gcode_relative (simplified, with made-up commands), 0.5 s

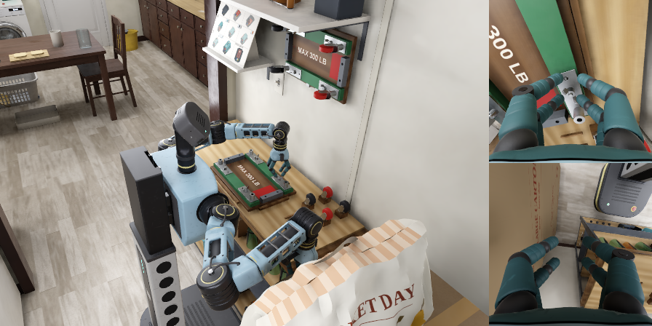R 232 -451 162, 1 0 -100, -16 99 0, 33, tips 19 -25 131, 19 25 131, -19 25 131, -19 -25 131. L 546 125 84, 0 0 -100, 94 -33 0, 19, tips 18 17 131, 19 -18 131, -19 -18 131, -19 17 131. Base. Camera -330 -1045 1129, 42 71 -57, 86 -51 1

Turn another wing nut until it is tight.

T2 G91 G1 X9.5 Y-8.3 Z-4.0 A0.0 B-0.1 C-37.6 S19.2
